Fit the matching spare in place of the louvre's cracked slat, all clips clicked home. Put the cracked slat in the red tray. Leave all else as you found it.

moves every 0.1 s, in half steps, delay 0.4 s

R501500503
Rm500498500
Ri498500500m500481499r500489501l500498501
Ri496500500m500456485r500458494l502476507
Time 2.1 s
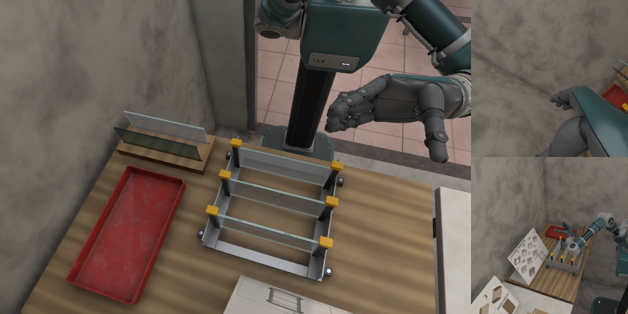C560 R538571297444485418417502556096t515488623i521606624m504606625r487607622l472604602e536556378

Ri495500500m502444462r502436467l506446496
Rm502457456r503448447l507438468
R501502503i498500500m502481468r502476454l504461454
Rm501495486r501496475l502487462
Rm500499493r500500493l500501484
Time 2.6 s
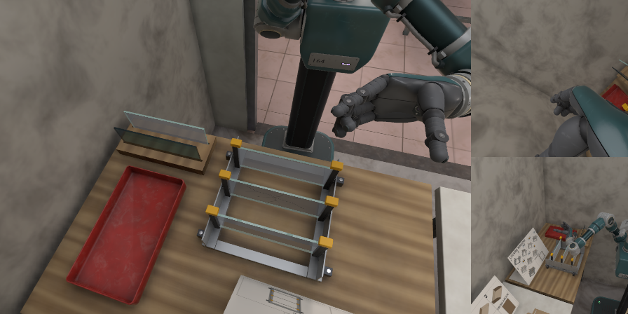C560 R538571297444485418417502556081t515488623i518606624m504563611r488565615l474579609e536556378

Rm500500495l501500495
Rr500500498 B499500506
Rl501500498 B498500521
B496499540
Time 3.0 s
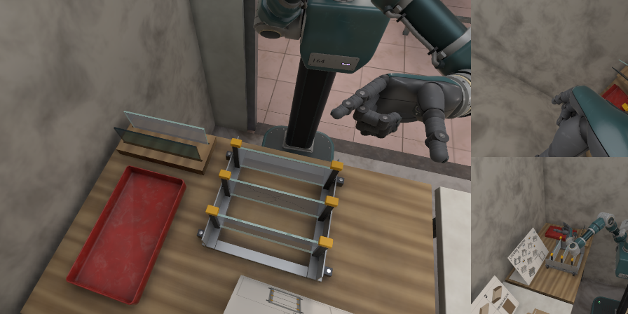C560 R538571297444485418417502556071t515488623i516605624m506543579r490540569l478539563e536556378

Rl500500499 B494499552
B494499551
B495499539
B498500520
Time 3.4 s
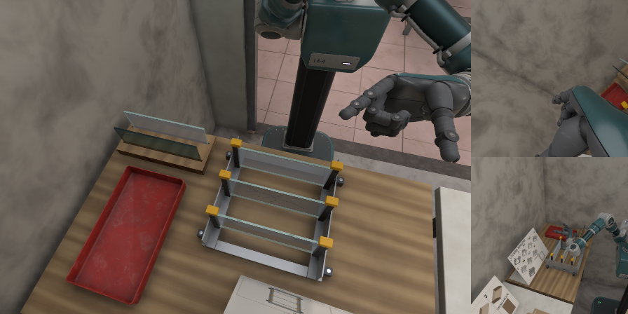C560 R545571296449485415414502552072t515488623i516605624m506544574r490540566l479539560e539556378

hold
hold
hold
hold
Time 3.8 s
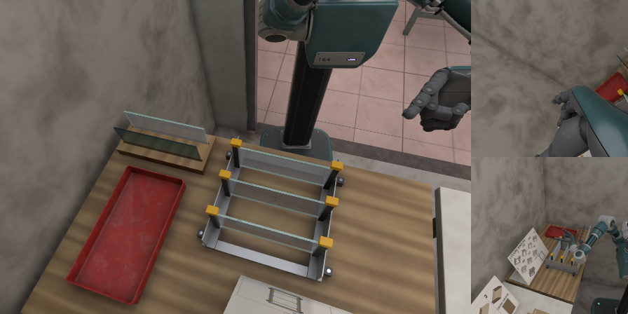C560 R562571298459485410409502542072t515488623i516605624m506544574r490540566l479539560e545556377

hold
R487508507504494502500t500502501i500498501
R471518512509486505500t500507501i499493501e445482497
R447532519516476509500t500512501i499489501e397480490
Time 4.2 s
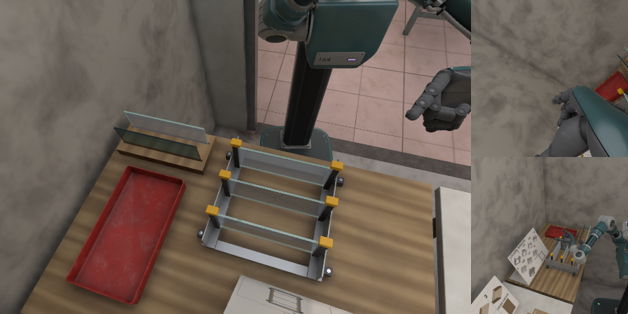C560 R561571297459485410409502542072t515488623i516605624m506544574r490540566l479539560e546556377

R428544520522468510500t500514501i500488501e359484487
R412550525527460513500i500487500e342482510
R404554530529456513500i500487500
R401556533530454516500t500503498i500488500
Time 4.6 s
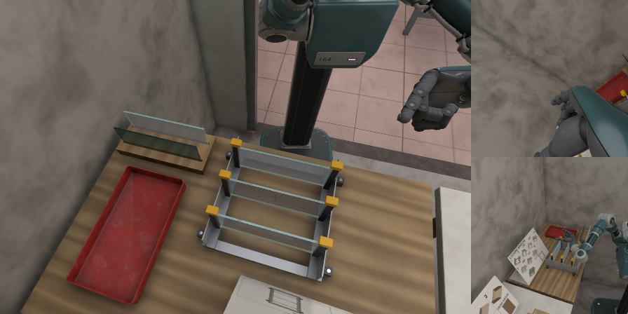C560 R558573299465488407407499536066t515491624i515600625m506544574r490540566l479539560e541554377

R401560528532454517500t500507499i500488500
R401560528533454515500t500511500i500488500
R401560528533454515500t500512500i500488500e319554600
R401556528533456515500t500511500i500495500e322582615
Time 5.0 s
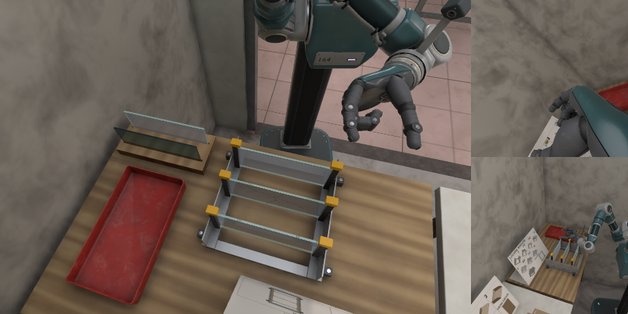C560 R538586304498508400401484501044t515504625i515582625m506544574r490540566l479539560e502550382

R403556527531458514500t500510500i500495500e331616623
R414552524527460513500t500510500e349654607
R426546519523464512500t500501500i500495499e376684583
R430542517523466512500t501511497i502484496m500500498r500501498l500501498e407698568
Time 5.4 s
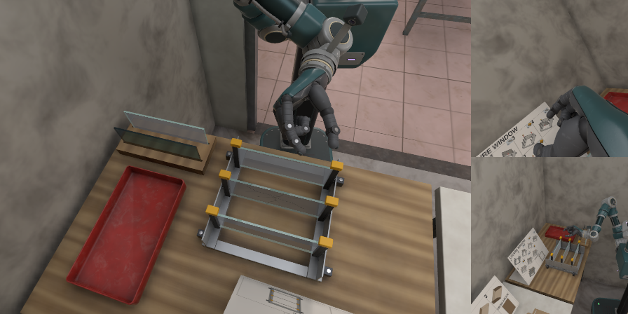C560 R521598309525529407408478469026t515515624i515570626m506544574r490540566l479539560e474556396

R428544516523466512500t500503500i500499500m500500501r500501500l501500500e440698556
R427544517523464512500t501509498i501494498m500500499r500500499l500500499
R425548516525462513500t499497501i498508502m500500501r500500501l500500501
R420552518526460514500t499498501i499505501e501600532
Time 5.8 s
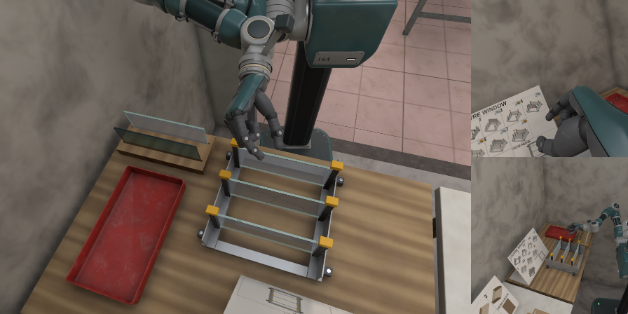C560 R503610315547550427424480438014t515525624i516563624m506544574r490540566l479539559e439596421

R415556518528458515500e504552527
R414558520530458516500e501512523
R432550516525462513500e499490511
R468546508515476510500
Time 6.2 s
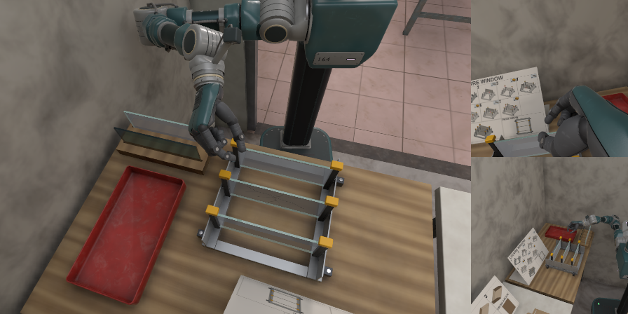C560 R490618319558563448442487419008t516529623i516562624m506544574r490540565l478539559e435623427

R500544500508488507500
R514534496
R513522498
R509510500
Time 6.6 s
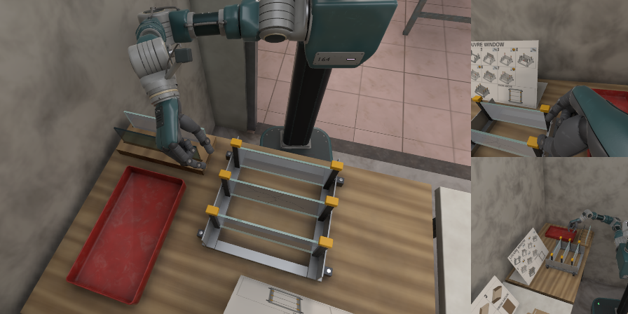C560 R474631323562576479468500405012t515527625i515566625m506544574r490540566l478539560e435628431

hold
hold
hold
hold
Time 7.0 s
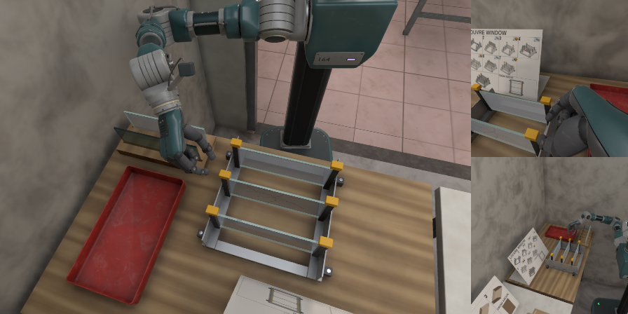C560 R476636323561577481470500405012t515527625i515566625m506544574r490540566l478539560e435627431

hold
R504502502
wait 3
R507506499500498500500
R512514499
R520524497500498500500
R525532495501498498500
R525534495
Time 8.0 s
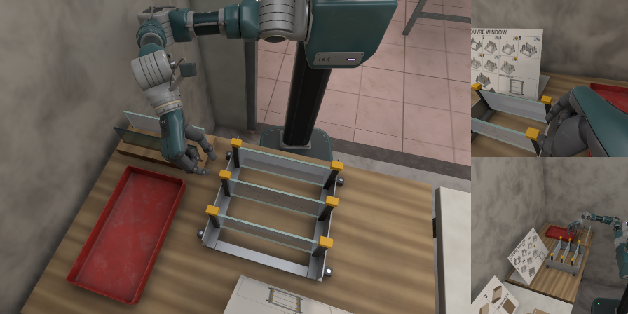C560 R476636323561577481470500405012t515527625i515566625m506544574r490540566l478539560e435627432

R523530494
R520522497
R517518498t500504500i500498500
R512512499t500507500i500496500
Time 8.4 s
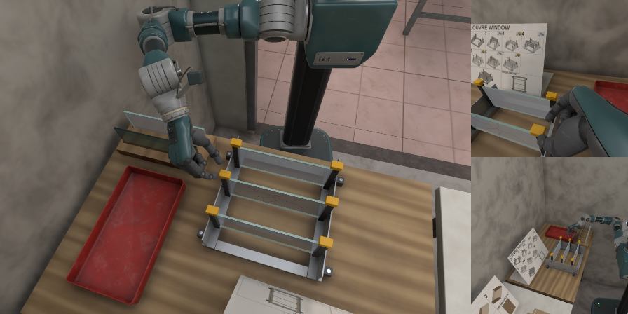C560 R480642322562576483472501404012t515527625i515566625m506544574r490540566l478539560e435627431

R507508499
Rt500506500i500496500
Rt500500499
Rt501506498i501495499
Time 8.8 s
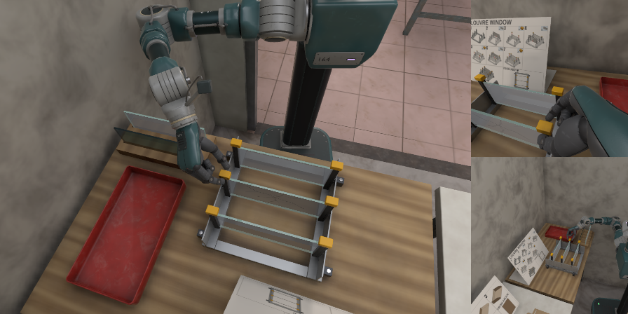C560 R483646321562576483472501404009t515530625i515564625m506544574r490540566l478539560e435626430

Rt501511496i502490496m500500497r500500497l501500498
Rt501516495i502487495
Rm500500497r500500497l501500497
Rm500500497r500500497l501500497
Rm500500497
R502500501m500500497r500500497l500500498
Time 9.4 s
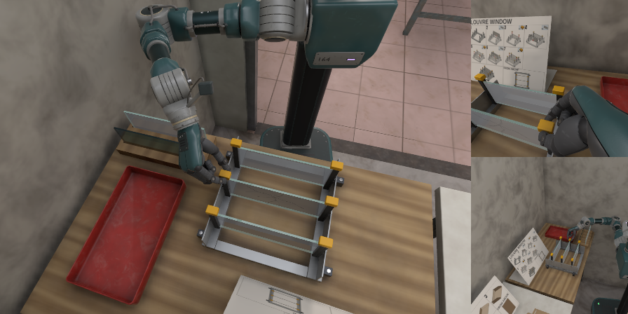C560 R483646321562576483472501404005t515533624i516561625m506544573r490540564l479539559e435626430

R502494501m500500497r500500497l500500498
R503486499
R507470499m500500497r500501497l500501498
R515458497
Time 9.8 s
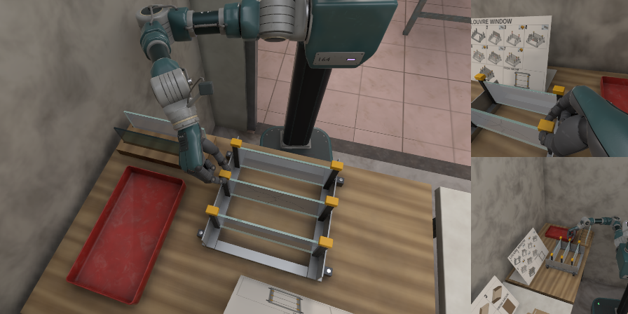C560 R484646321562576483472501404004t515533624i516561625m506544570r490540561l479540556e435626430

R537456490500510500500t502514496m500500497l500501498
R558458481500522500500
R578464478500532500500m500501498r499501499l500501499
R586472476500538500500
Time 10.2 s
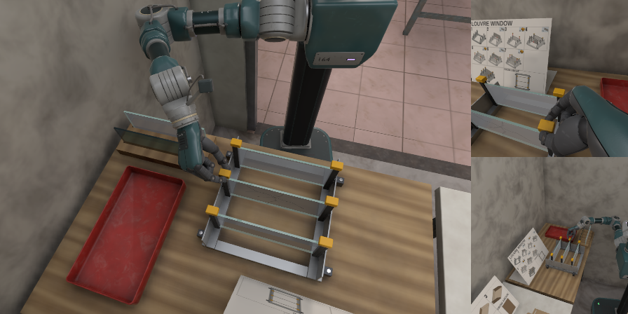C560 R484643321562576482471501404004t515533624i515561625m506544567r490540558l479540553e435625430

R589484473500540500500
R589494473500540500500i502487496r500502499
R589500473500542500500
R589504473501542498500
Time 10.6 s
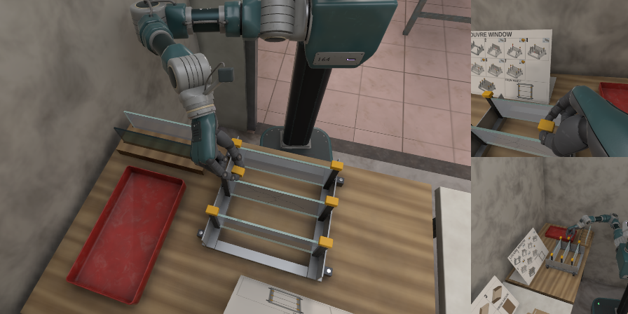C560 R496634316558577472456501410004t515534624i515562625m506545563r490541557l478541551e435612419

R592506473501542498500
R590506472500542500500e603416381
R592506473498540499500e620426387
R589504473498540499500
